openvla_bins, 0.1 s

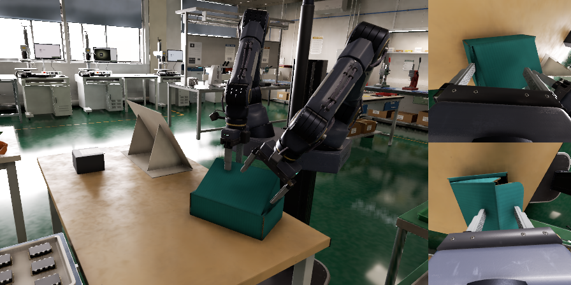R 64 68 995, -5 96 26, 53 -20 83, 64. L 128 116 856, -44 70 56, -65 -68 34, 110. Base. Camera 1290, 4 -96 -28

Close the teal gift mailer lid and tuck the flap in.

128 128 128 128 128 128 149 113 134 125 122 125 119 255 128 128 128
